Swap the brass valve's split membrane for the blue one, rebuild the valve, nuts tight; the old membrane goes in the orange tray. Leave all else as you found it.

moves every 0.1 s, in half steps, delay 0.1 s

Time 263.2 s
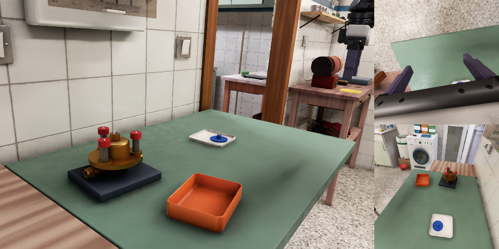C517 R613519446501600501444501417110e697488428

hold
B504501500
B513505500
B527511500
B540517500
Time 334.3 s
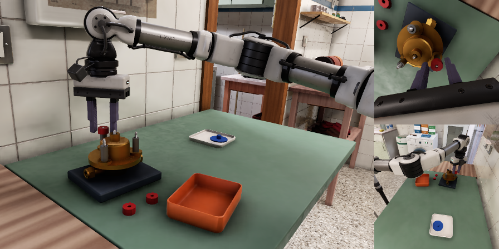C517 R457553407500600500404500527035e544508428

R500500500500622500500
R500500500500620500500
R500500500500620500500
R500500500500620500500
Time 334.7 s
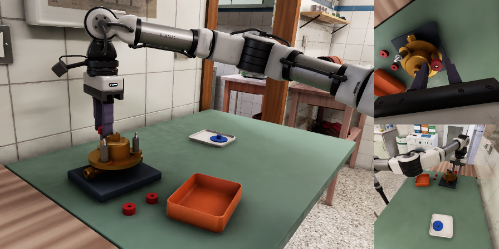C517 R457553407500600500456500590035e544507428

R500500500500620500500
R500498500500620500500e500498500
R500500500500620498500
R500500500500620498500
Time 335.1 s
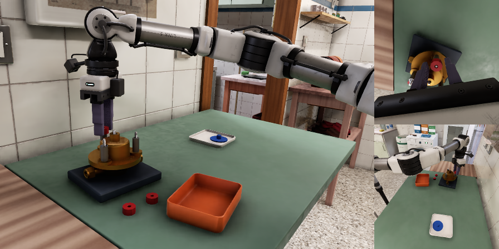C517 R457553407500600500537500593035e544506427

R500500500500620500500
R500500500500620500500
R500500502500620500500
R500500500500620500500
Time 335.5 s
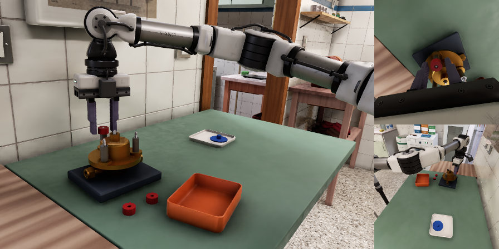C517 R457553407500600500594500535035e544504427

R500500500500622500500
R500500500500622500500
R500500500500616500500
R500500500500594500500
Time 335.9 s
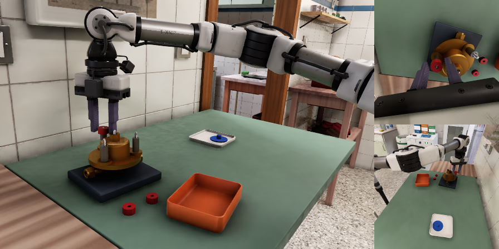C517 R457553407500600500589500454035e545501427

R500500500500570500465
R500500500498542500500
R500500500500522500500
hold
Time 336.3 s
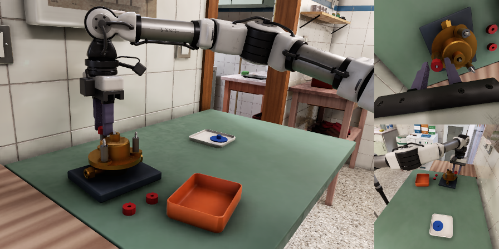C517 R457553406500600500561500421024e545500427

R500500502500502498500
hold
R500500502500500500500
hold
